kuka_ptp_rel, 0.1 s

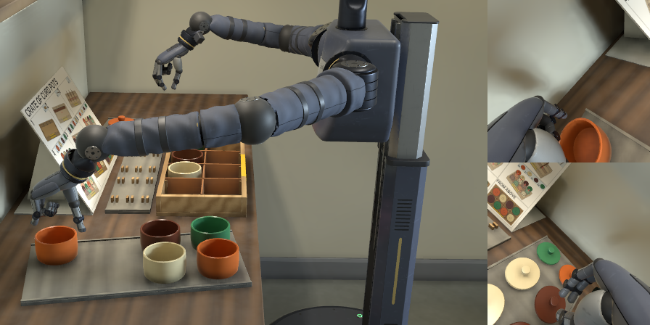R joints 54 73 -45 100 75 -65 12, 557 -407 153, 1 1 -100, 98 19 1, 15, tips 15 32 125, 24 61 125, 6 62 125, -10 40 66, -21 39 60. L joints 88 49 -99 47 110 -47 -23, 707 453 88, 0 0 -100, -97 25 0, 65, tips 15 8 124, 15 -100 126, 7 -43 74, -10 -40 66, -21 -39 59. Torso joints 655. Base. Camera 327 1789 762, -1 -93 -37, -100 0 2

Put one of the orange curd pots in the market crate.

R: PTP_REL {A1 -0.10, A2 0.01, A3 -0.03, A4 -0.01, A5 -0.03, A6 0.13, A7 -0.01}
R: GRIP(15.0)
L: PTP_REL {A1 -0.05, A2 -0.26, A3 -0.66, A4 -0.47, A5 0.83, A6 0.40, A7 -0.51}
L: GRIP(64.9)
SET_torso({t1 0.8})
